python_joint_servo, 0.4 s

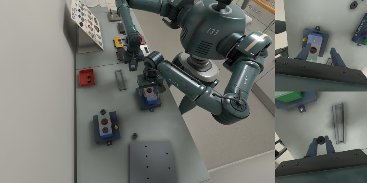R joints 96 47 -105 120 -91 79 3, 380 -168 87, 0 0 -100, 94 -34 -1, 24. L joints 88 23 -85 100 89 -95 -34, 433 47 140, 1 0 -100, 94 -35 0, 62. Torso joints 406. Base. Camera 713 321 711, -35 -44 -83, -82 57 4
right.servo_j([1.680, 0.828, -1.824, 2.101, -1.589, 1.382, 0.044])
right.gripper.move(0.024)
left.servo_j([1.543, 0.405, -1.484, 1.741, 1.553, -1.652, -0.595])
left.gripper.move(0.062)
torso.move(0.406)
base.move(0.000, 0.000, 0.000)

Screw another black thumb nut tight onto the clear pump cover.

right.servo_j([1.755, 0.543, -1.735, 2.002, -1.450, 1.443, 0.209])
right.gripper.move(0.000)
left.servo_j([1.535, 0.467, -1.523, 1.499, 1.529, -1.600, -0.897])
torso.move(0.404)
